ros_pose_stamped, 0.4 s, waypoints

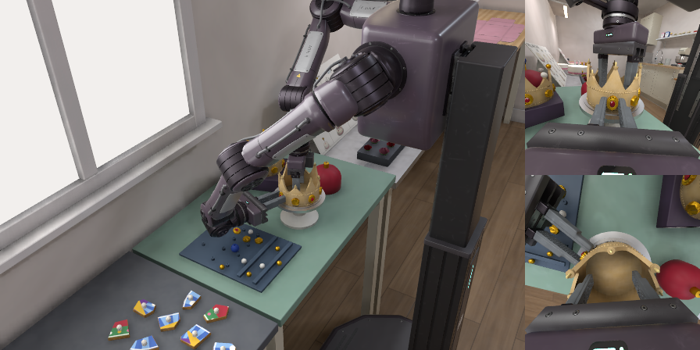R 351 8 119, 0 0 -100, 37 -93 0, 71. L 382 73 109, -41 -91 0, -91 41 0, 21. Base. Camera -296 1084 966, 49 -68 -54, -83 -56 -5
right_pose: {position: {x: 0.3510, y: 0.0082, z: 0.1195}, orientation: {x: 0.982, y: 0.191, z: -0.002, w: 0.000}}
right_gripper: {position: 0.0705}
left_pose: {position: {x: 0.3815, y: 0.0735, z: 0.1087}, orientation: {x: 0.385, y: -0.594, z: 0.386, w: 0.592}}
left_gripper: {position: 0.0211}
base: {forward: 0.0000, left: 0.0000, turn_left: 0.000}

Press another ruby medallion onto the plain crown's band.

right_pose: {position: {x: 0.3508, y: 0.0084, z: 0.1196}, orientation: {x: 0.982, y: 0.191, z: -0.002, w: 0.000}}
left_pose: {position: {x: 0.3813, y: 0.0727, z: 0.1087}, orientation: {x: 0.385, y: -0.595, z: 0.386, w: 0.591}}
left_gripper: {position: 0.0281}
base: {forward: -0.0005, left: 0.0000, turn_left: 0.000}
